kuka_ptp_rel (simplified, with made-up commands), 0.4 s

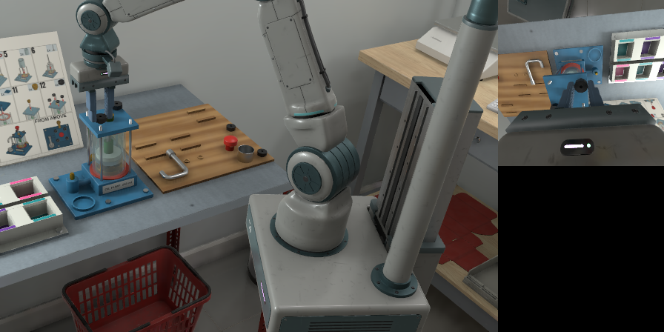R joints 45 23 22 99 -10 60 -138, 498 -233 1072, 0 0 -100, 88 48 0, 26. Torso joints 555. Base. Camera 406 967 1750, -17 -82 -55, -99 13 12

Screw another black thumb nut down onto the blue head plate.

PTP_REL {A1 -0.87, A2 0.85, A3 -1.07, A4 1.24, A5 -0.08, A6 -2.13, A7 3.85}
GRIP(20.3)
